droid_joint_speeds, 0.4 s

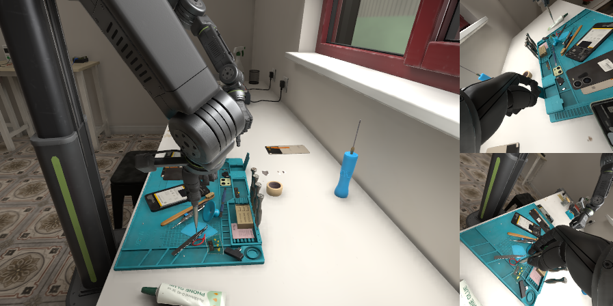R joints 11 81 -69 74 -32 53 40, 234 -483 894, 1 1 -100, 3 100 1, 3, tips 13 31 105, 20 46 105, 6 48 106, -8 34 52, -18 34 47. L joints 58 -2 -120 53 114 -18 -45, 421 -119 842, -6 0 -100, -13 99 1, 0, tips 28 -65 79, 24 -89 104, 5 -33 54, -8 -32 49, -18 -31 46. Torso joints 925. Base. Camera 190 -866 1180, 24 86 -45, 96 -26 2

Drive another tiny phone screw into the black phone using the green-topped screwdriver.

[0.14, -0.26, -0.08, -0.22, -0.64, 0.29, -0.36, 1.00, 0.000, 0.000, 0.000, 0.000, 0.000, 0.000, 0.000, 0.000, 0.000, 0.000, 0.000, 0.000, 0.000, 0.000, 0.000, 0.00, 0.00, 0.00, 0.00, 0.00, 0.00, 0.00, 1.00, 0.000, 0.000, 0.000, 0.000, 0.000, 0.000, 0.000, 0.000, 0.000, 0.000, 0.000, 0.000, 0.000, 0.000, 0.000, 0.000, 0.000, 0.000, 0.000]
